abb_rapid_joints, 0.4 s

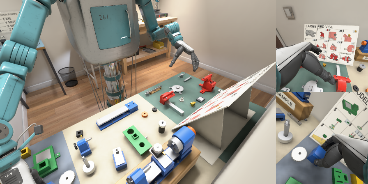R joints 32 36 -11 42 60 -43 -31, 527 -494 45, 0 6 -100, 100 0 0, 37, tips 15 18 124, 19 70 125, 4 70 125. L joints -4 27 -11 126 13 -60 71, 439 201 199, 32 -56 -76, -87 -50 0, 96, tips 15 12 123, 21 -106 124, 4 -106 125. Torso joints 436. Base. Camera 792 -334 503, -65 46 -61, 60 80 -3
T_ROB_R: MoveAbsJ [32.3,36.0,-10.8,41.8,60.4,-42.5,-31.5], vmax, fine, tool0;
T_ROB_R: g_MoveTo 37.3;
T_ROB_R: Set_thumb [15.4,18.0,124.4];
T_ROB_R: Set_index [19.4,70.4,125.1];
T_ROB_R: Set_middle [4.0,70.2,125.2];
T_ROB_L: MoveAbsJ [-4.3,27.0,-10.9,126.2,13.2,-60.4,70.6], vmax, fine, tool0;
T_ROB_L: g_MoveTo 96.0;
T_ROB_L: Set_thumb [15.2,12.0,123.1];
T_ROB_L: Set_index [21.2,-105.7,124.2];
T_ROB_L: Set_middle [4.1,-106.2,125.3];
Set_torso [435.5];
Set_base [0.0,0.0,0.0];

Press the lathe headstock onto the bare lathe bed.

T_ROB_R: MoveAbsJ [23.0,41.8,-10.2,66.7,52.8,-50.4,-11.0], vmax, fine, tool0;
T_ROB_R: g_MoveTo 22.5;
T_ROB_R: Set_thumb [19.2,59.7,109.3];
T_ROB_R: Set_index [19.8,43.4,115.2];
T_ROB_R: Set_middle [4.8,55.0,119.9];
Set_base [-0.3,0.0,0.0];
